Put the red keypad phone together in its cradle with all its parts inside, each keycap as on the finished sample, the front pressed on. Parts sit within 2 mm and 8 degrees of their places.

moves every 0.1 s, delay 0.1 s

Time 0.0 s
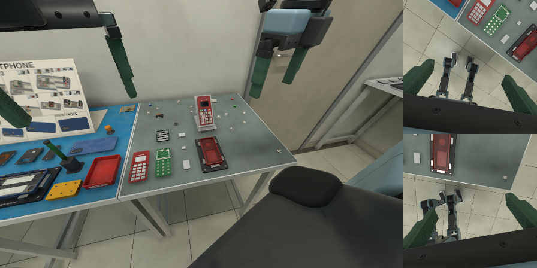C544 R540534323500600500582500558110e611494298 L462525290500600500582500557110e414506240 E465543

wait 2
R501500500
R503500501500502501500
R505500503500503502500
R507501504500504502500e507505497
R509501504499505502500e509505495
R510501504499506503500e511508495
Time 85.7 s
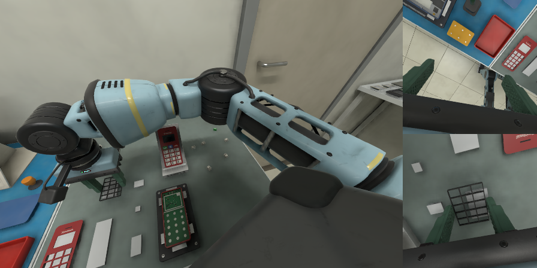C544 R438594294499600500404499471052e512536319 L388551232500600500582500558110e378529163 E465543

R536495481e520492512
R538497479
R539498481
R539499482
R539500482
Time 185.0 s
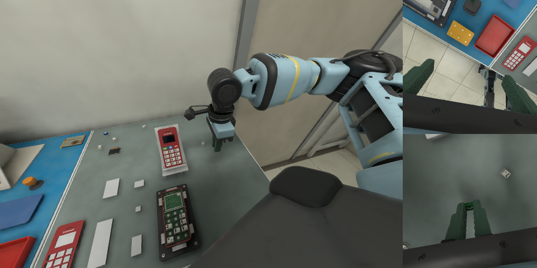C544 R513590326500600500479500598013e590530330 L387552233500600500582500558110e378530164 E465543

R498499479500518500500
R498499479500518500500
R497500479500518500500
R495500480499518500500
R494500480499518500500
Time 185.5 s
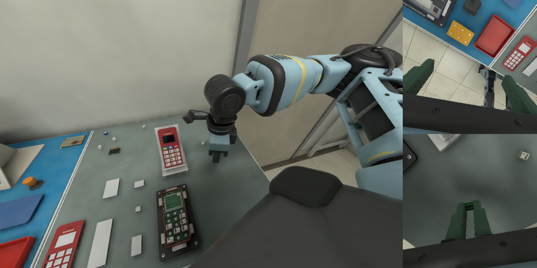C544 R512590315500600501512499599013e588528330 L387552233500600500582500558110e378530164 E465543

R491499480500518499500e484490503
R487499481500517500500
R484499482500517500500
R484501482499518500500
R483502481499518500500
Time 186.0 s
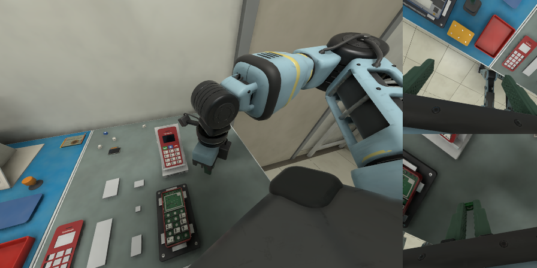C544 R506589305501600500544499590013e578523332 L387551232500600500582500558110e378530164 E465543

R482502482500518500500
R482501482500518500500
R483501482500518500500
R483501482500517500500e472491498
R483502481500517500500
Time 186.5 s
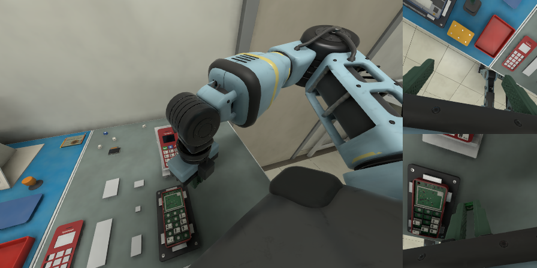C544 R497590295501600500571499570013e563521333 L387551232500600500582500558110e378530164 E465543

R482502481500518501500
R482503481500518501500
R483502482500517500500
R484501482500517500500
R485502483500515500500
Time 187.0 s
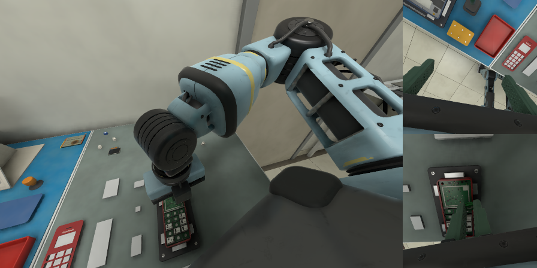C544 R487591284501600500590499543013e548518331 L387552233500600500582500558110e378530164 E465543

R487504485500511500500
R489505489499507500500e483497494
R492504492499504501500e488498495
R495503495500502501500
R497502497
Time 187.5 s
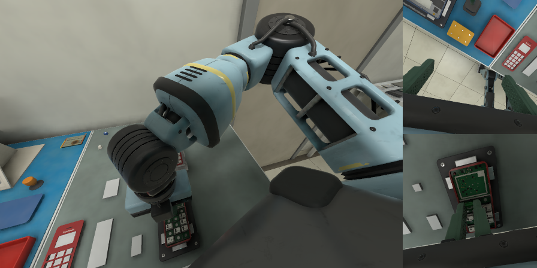C544 R481593278501600499596500528013e537517328 L387552233500600500582500558110e378530164 E465543

R498501499
hold
hold
hold
R499502500
R498503499
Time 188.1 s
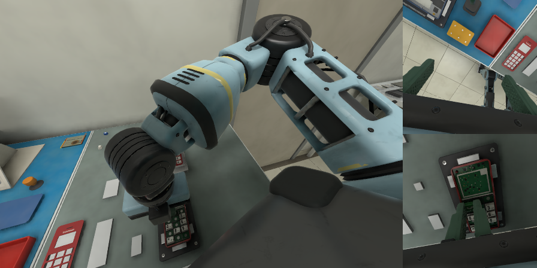C544 R481594278500600500596500528013e536517327 L387552233500600500582500558110e378530164 E465543

R498504499
R499504499
hold
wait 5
R500500501
R500501501
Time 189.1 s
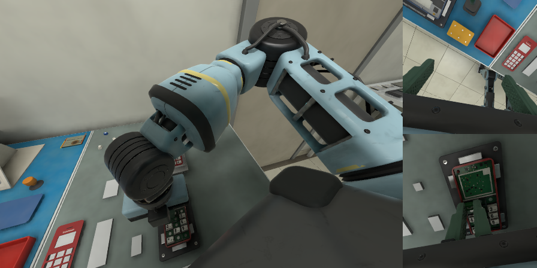C544 R480595277500600500596500528013e535518327 L387552233500600500582500558110e378530164 E465543

hold
hold
hold
R500501500
hold
hold
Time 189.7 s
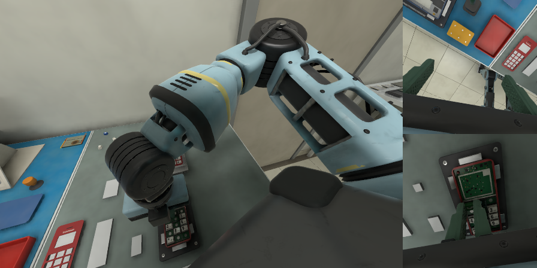C544 R480596277500600500596500528013e535518327 L387552233500600500582500558110e378530164 E465543

hold
R500500500500500500506
hold
hold
hold
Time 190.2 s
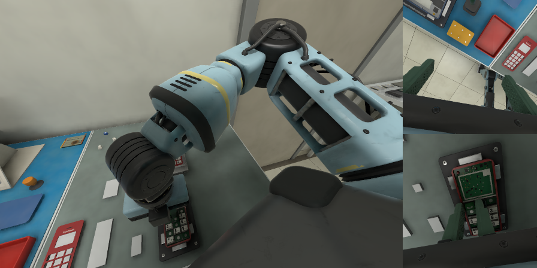C544 R480596277500600500596500528019e535518327 L387552233500600500582500558110e378530164 E465543

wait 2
R500498500
R500496500
R503493503500499500500
R508492507500497500504
R514492513500495500500
R519492520500494500500
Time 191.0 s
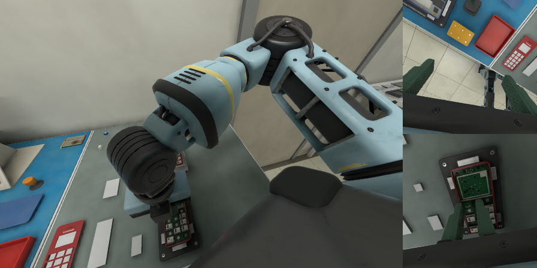C544 R481593279500600500595500530023e537517328 L387552233500600500582500558110e378530164 E465543

R525494526500491500500
R529495530500489500500
R532497530501489499500e548503505
R533498530501489499500e549504502
R531498531500488499500e549508501
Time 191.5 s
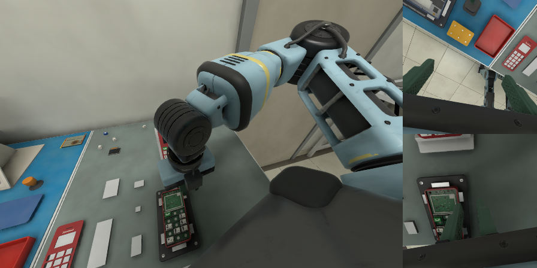C544 R495590292500600500589500546023e559518332 L387552232500600500582500558110e378530164 E465543

R528497534500488500500e546510498
R523499538500487500500e540511496
R516500539500486499500e530510496
R508500540500486499500e519508497
R502500541501486500500e511506498
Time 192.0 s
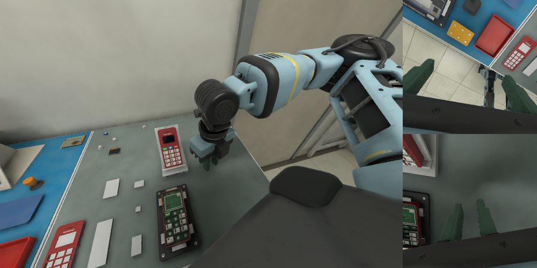C544 R508589312500600499576500565023e582524331 L387552233500600500582500558110e378530164 E465543

R498502543501486500500e504505500
R495503543500487500500
R492506537500490500500
R491510532501493500500
R490512525
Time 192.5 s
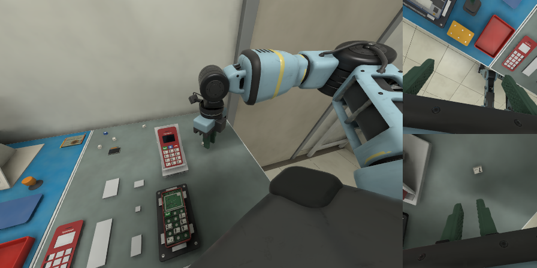C544 R507590333500600499559500581023e584527331 L387551232500600500582500558110e378530164 E465543

R491512520501499500500
R493512513
R495510507
R497508503
R498504501
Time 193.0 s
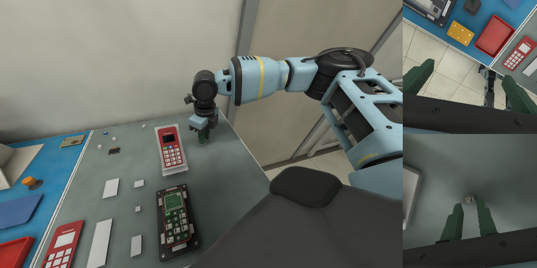C544 R503596343501600500556500583023e579530333 L387551232500600500582500558110e378530164 E465543

R499502500
hold
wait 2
R500501500
R500503499
R501504499e500499500
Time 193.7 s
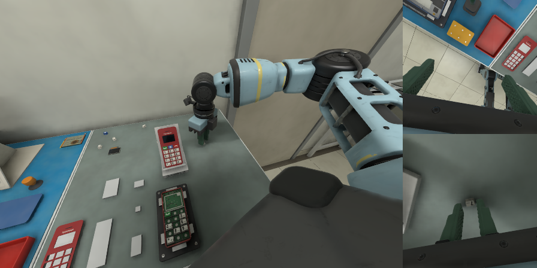C544 R503598343500600500556499583023e578531333 L387551232500600500582500558110e378530164 E465543

R501504500e500499500
R500504501e499499500
R499504501
hold
R499500500
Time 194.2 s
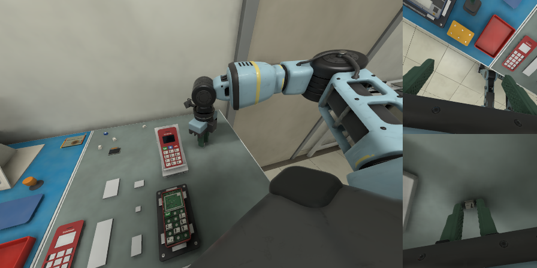C544 R503601343501600500556499583023e578531334 L387552233500600500582500558110e378530164 E465543

hold
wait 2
R500500500500499500496
hold
hold
R501500500500500500496
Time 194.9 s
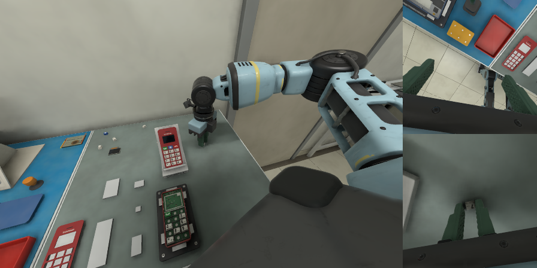C544 R502601343500600500555499583019e577531334 L387552233500600500582500558110e378530164 E465543

hold
R500500500500500500496
hold
R500500500500500500497
hold
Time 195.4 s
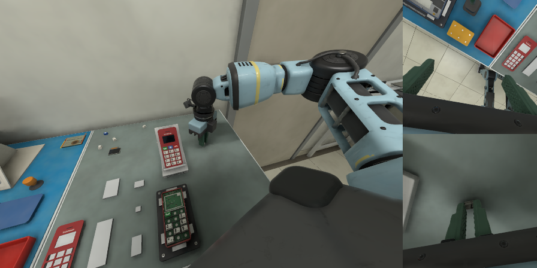C544 R503601343500600500555499583013e578531334 L387552233500600500582500558110e378530164 E465543

R500500500500500500497
R500500500500500500497
R500500500500500500497
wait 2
R500498500500500500497
R501496499
R502492497500498500500
R504488495500495500500
R506485491500490500500
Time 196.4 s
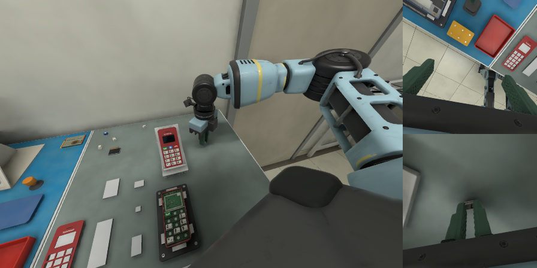C544 R503598342500600500553499585013e578531333 L387552233500600500582500558110e378530164 E465543

R507485487500487500500
R506488484500484500500
R505492482499483500500
R504495482499482500500
R503496482500482500500e503495498
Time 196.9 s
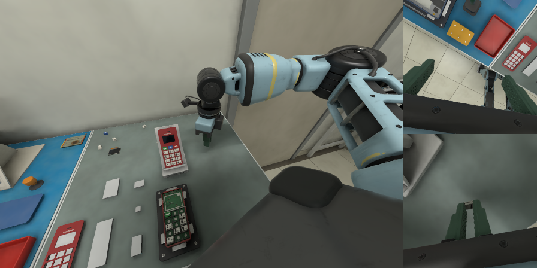C544 R506592335500600500529500596013e583529332 L387552233500600500582500558110e378530164 E465543

R503497482500482500500
R504499481500482500500
R504499482500482500500
R503499482500481500500
R502498482499481500500
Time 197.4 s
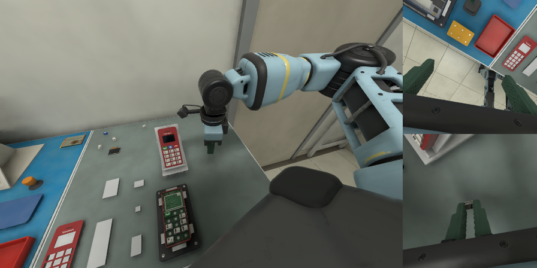C544 R508590325500600501495499600013e585528331 L387551232500600500582500558110e378530164 E465543

R502499481499482499500
R503499481500482499500
R503499482500482500500e499496499
R501499483500482500500 Le501497499
R499498482500482500500
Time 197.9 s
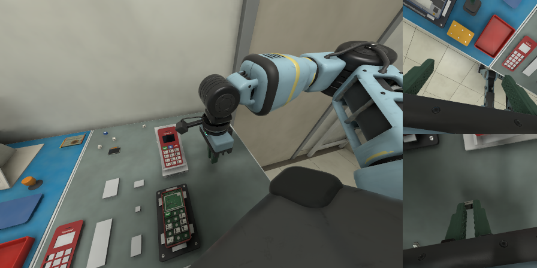C544 R510589315500600500461500592013e585527331 L388551232500600500582500558110e378530164 E465543

R496499481499482500500
R493500481499482500500
R490500481500482500500
R488500481500482500500
R488500481500482500500
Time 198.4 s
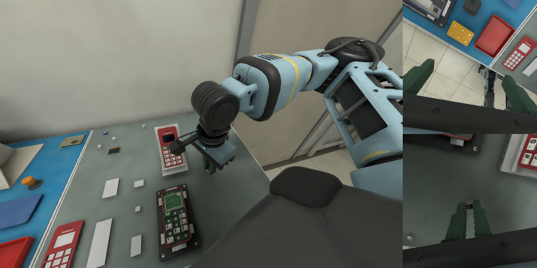C544 R506589305500600500432500573013e578525332 L388551232500600500582500558110e378529163 E465543

R488500481500482501500
R488501481499482501500e479495501
R489501481499482500500
R489501480500482500500
R488501480500482500500
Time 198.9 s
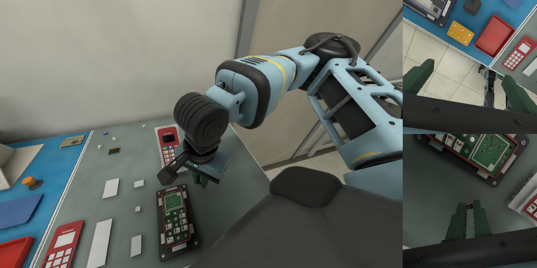C544 R500589294500600500411500546013e567524333 L387551232500600500582500558110e378529163 E465543

R487500481500482500500
R486500481500482500500
R486500480500481500500
R486500480500481500500
R487500481499482501500e476497495
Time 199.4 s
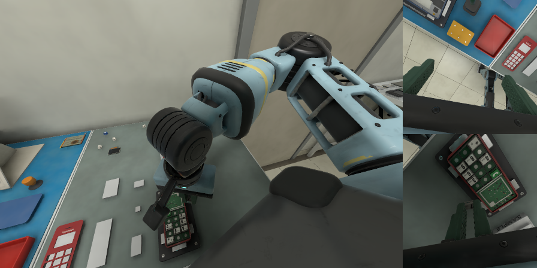C544 R493590284500600500401500513013e552523333 L387551232500600500582500558110e378529163 E465543

R488501481499482501500
R489501482500483500500
R488502482500483500500
R489503483500486500500
R491504485500490500500
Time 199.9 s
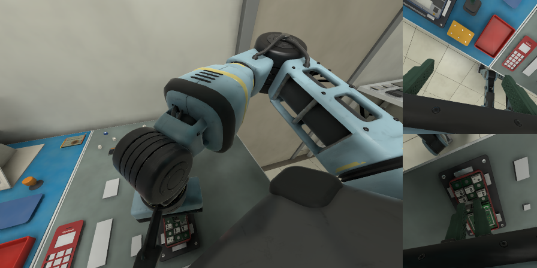C544 R486591274500600500402500481013e539523330 L387552233500600500582500558110e378529163 E465543

R493505488500493501500
R495505492500496501500
R497504495
R498502497
R499501499
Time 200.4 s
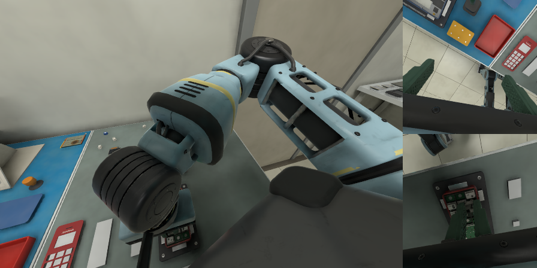C544 R483593269500600500404500472013e531525328 L387552233500600500582500558110e378529163 E465543

hold
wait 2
R499501500
R498501499
R498502500
R499503500
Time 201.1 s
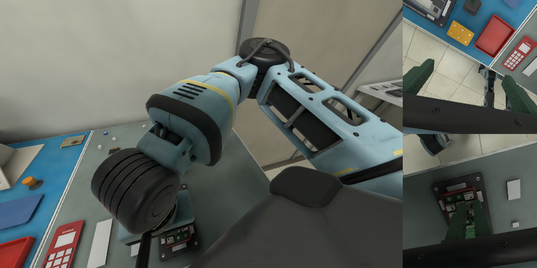C544 R483593268499600500404499472013e530525328 L387552233500600500582500558110e378529163 E465543

R500503500
hold
hold
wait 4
R500501500
R499501500
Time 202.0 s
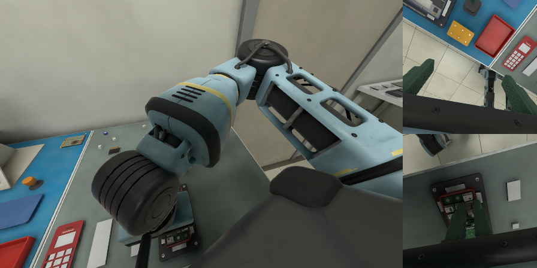C544 R482594268499600500404499472013e530526328 L387552233500600500582500558110e378529163 E465543

hold
R500501500
hold
R501501499
hold
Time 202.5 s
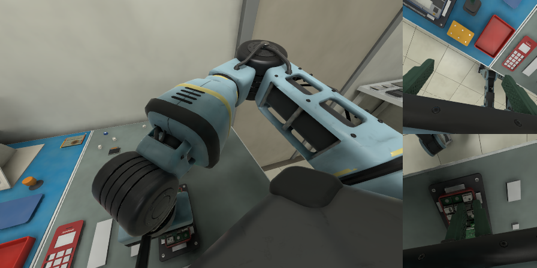C544 R482595268499600500404499472013e530526328 L387552233500600500582500558110e378529163 E465543

hold
hold
hold
hold
hold
R500501501
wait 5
R500500500500500500505
hold
hold
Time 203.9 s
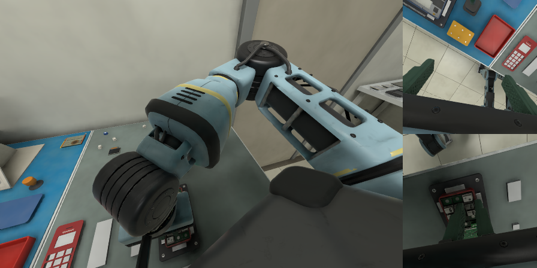C544 R482595268500600500404499472018e530526328 L387552233500600500582500558110e378529163 E465543

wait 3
R500498500
R500496501
R503494504500502500500
R506494509500504500504
R511493517500507500500
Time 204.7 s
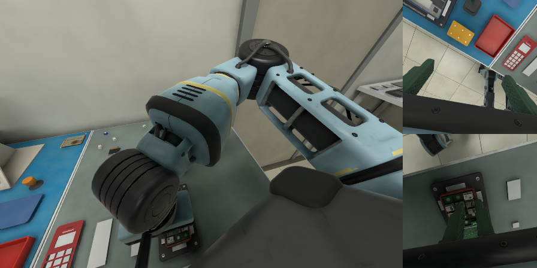C544 R483593269500600500404500473018e531525328 L387552233500600500582500558110e378529163 E465543

R516493524500509500500
R521494530500512500500
R524496534500514499500e546498509
R525497535500514499500e549499507
R525497536500514500500e550502504
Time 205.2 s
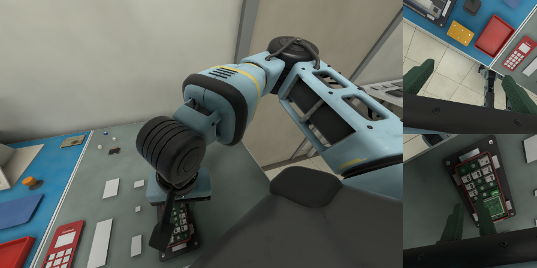C544 R492590282500600500400500492022e549525333 L387552233500600500582500558110e378529163 E465543

R525497536500514500500e549504501
R526498536501515500504e548505498
R524498536501515499500e543506496
R520496537500515499500e538504494
R515497536500516500497
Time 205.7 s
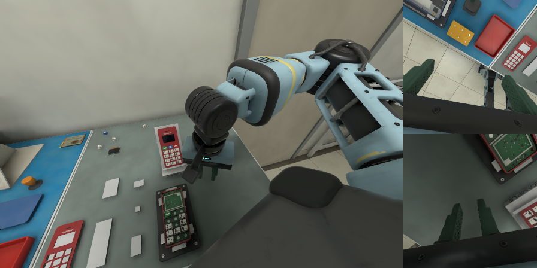C544 R506588302500600500402500519026e576526333 L388551232500600500582500558110e378529163 E465543

R511500535500517500500
R508501535500518500500
R507502534501518499500
R508502535501518499500
R508501536500518500500
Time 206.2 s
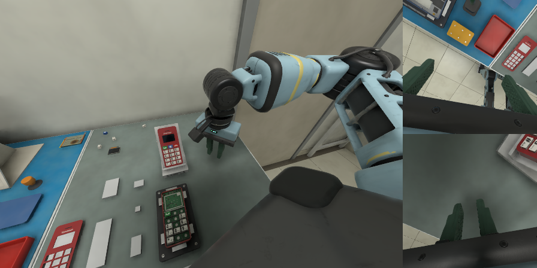C544 R512588321500600500413500549023e588529330 L388551232500600500582500558110e378529163 E465543

R507500534500518500500
R507500534501518500500e505499498
R506501535501517500500e503499499
R505500536501517500500
R503501538500517500500
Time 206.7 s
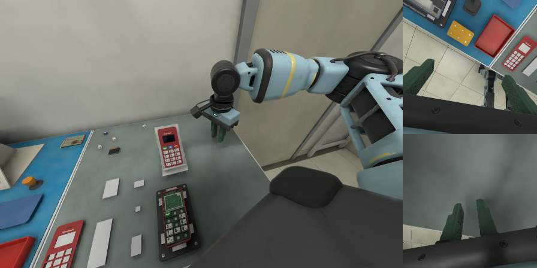C544 R515589340500600500434500575023e592531330 L387552233500600500582500558110e378529163 E465543

R501500540500515500500
R500501542501514500500
R498501542501514500500e484498505
R496502542500513500500e480497506
R495502543501511500500 Le499502501
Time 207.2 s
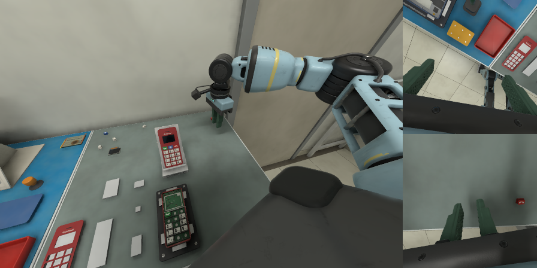C544 R516589362500600500458500591023e587532331 L387552232500600500582500558110e378529163 E465543

R495506540501509500500
R496510535500507500500
R496512528501504500500
R497512521501502500500
R498512513
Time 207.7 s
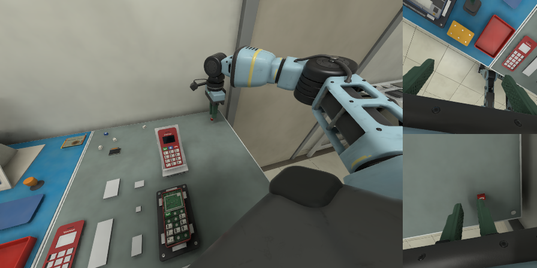C544 R514594382500600500473500596023e574535335 L387553233500600500582500558110e378531164 E465543

R499511507
R499508503
R499505501
hold
hold
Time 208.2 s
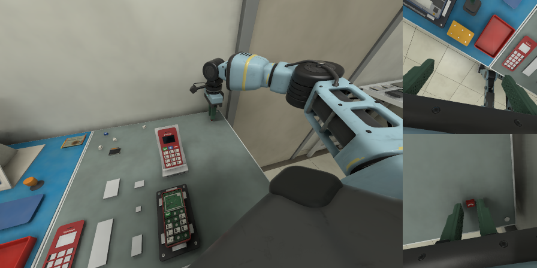C544 R513599386500600500473500596023e571537335 L387553233500600500582500558110e378531164 E465543

hold
R500501500
R500502499
R500503499
R500504499500501500500
R500504500
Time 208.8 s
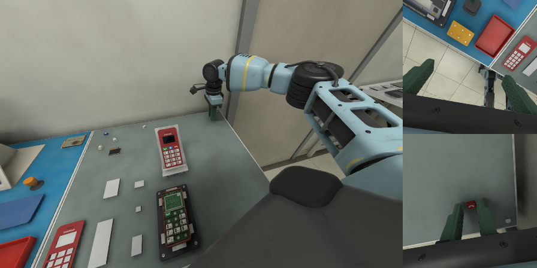C544 R513600385500600500473500596023e571538335 L387553233500600500582500558110e378531164 E465543

R500503501
hold
hold
hold
R500501500
hold
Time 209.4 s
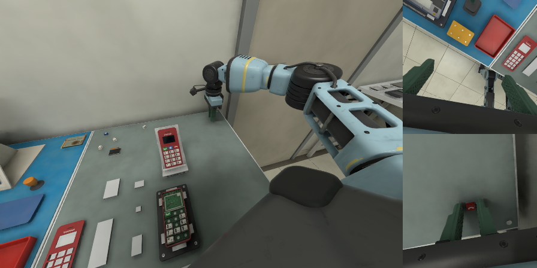C544 R513601385500600500474500597023e571538335 L387553233500600500582500558110e378531164 E465543

R500501500
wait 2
R500500499500500500496
hold
R500500500500500500496
hold
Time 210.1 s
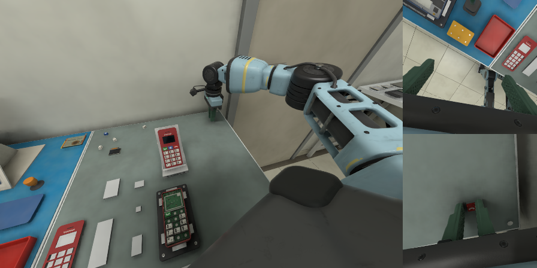C544 R513601385500600500474500597019e571538335 L387553233500600500582500558110e378531164 E465543

R500500500500500500496
R500500500
R500500500500500500497
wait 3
R500498500500500500497
R500496499
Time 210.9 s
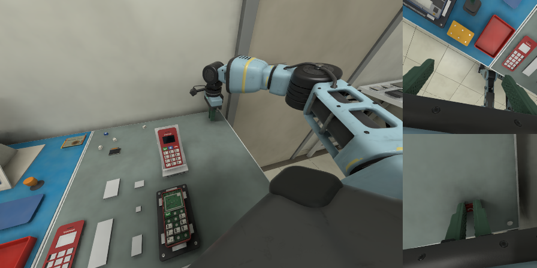C544 R513601385500600500474500597013e571538335 L387553233500600500582500558110e378531164 E465543

R500491495
R501486490500501500500
R501483482500503500500e513488498
R501484475500506500500e516488496
R499487467500510500500e519491495
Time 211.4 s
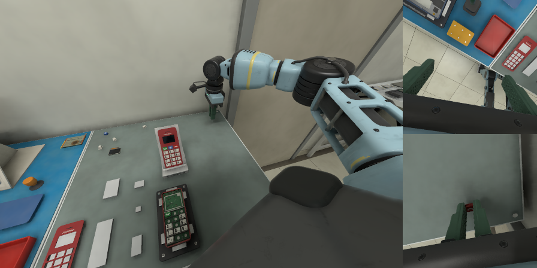C544 R513594379500600500477500597013e575535335 L387552233500600500582500558110e378530164 E465543

R498490461500513500500e518493495
R499494456499515500500 Le501498499
R500496454499516500500
R500496454499517500500
R499497454499518500500
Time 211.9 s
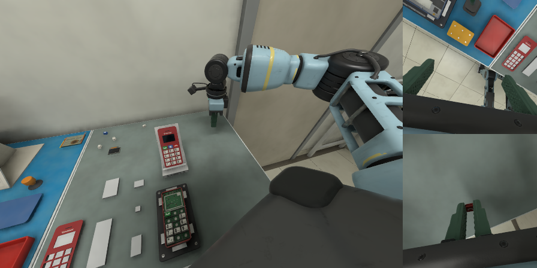C544 R513589357500600501503499600013e585531332 L388551232500600500582500557110e378529163 E465543

R499499455499518500500e507496497
R499500456499518500500e506495497
R499500456499518500500e503495498
R499499456499518500500
R498497456500518500500
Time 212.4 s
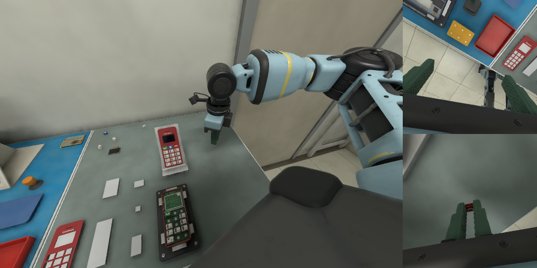C544 R513589333500600500536500593013e589529330 L387552233500600500582500558110e378529163 E465543

R499499456500517500500
R497500458499517500500
R493501461499518500500
R487502464499518500500e476490505
R483502467499518500500e470488505
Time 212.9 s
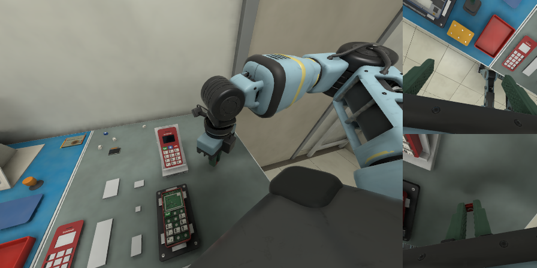C544 R510589311500600501564499577013e585527331 L387552233500600500582500558110e378529163 E465543

R480503469499518500500 Le499503501
R479503471500518500500
R478502473500518500500
R478500475500517500500
R479501475499517500500
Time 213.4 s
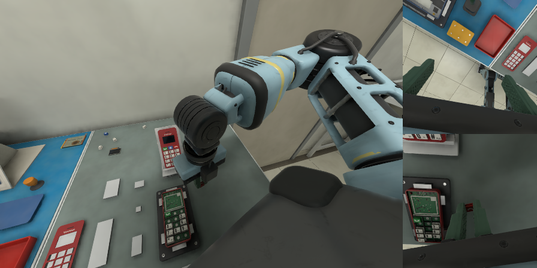C544 R499591295501600500586499552013e566522333 L387553233500600500582500558110e378531164 E465543

R479503475499516501500e464492495
R482504477500513501500e468493495
R486505481500510500500e473497495
R490505487500506500500
R494504492
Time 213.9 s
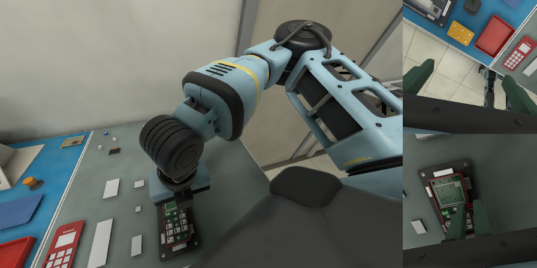C544 R490592283501600500596499529013e548518331 L387552232500600500582500558110e378530164 E465543

R496502496
R498503498
R499502499
hold
hold
